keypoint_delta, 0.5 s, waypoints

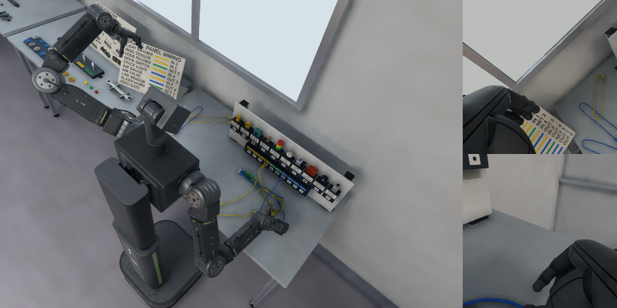R 425 1349 618, 27 81 53, 89 0 -45, 9, tips 13 24 104, 13 54 105, 5 37 62, -8 34 56, -18 32 50. L -328 803 1114, 0 100 0, -66 0 -75, 81, tips 13 10 103, 18 -89 104, 3 -90 105, -11 -90 102, -24 -88 86. Base. Camera 1390, 10 79 60, 99 -13 0

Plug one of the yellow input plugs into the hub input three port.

R508529518496499501504499497t500500500i500500500m500500500r500500500l500500500 L501500500 B500500500
